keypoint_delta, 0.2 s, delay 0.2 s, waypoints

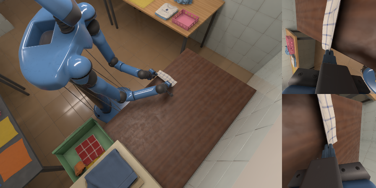R 168 1190 636, 46 72 53, 51 -70 50, 2. L 44 1191 762, 53 71 45, -51 70 -50, 2. Base. Camera 1232, -8 90 42, 100 8 0

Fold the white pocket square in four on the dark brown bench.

R482521482507491507501497501 L482520483507493504501499500 B500500500
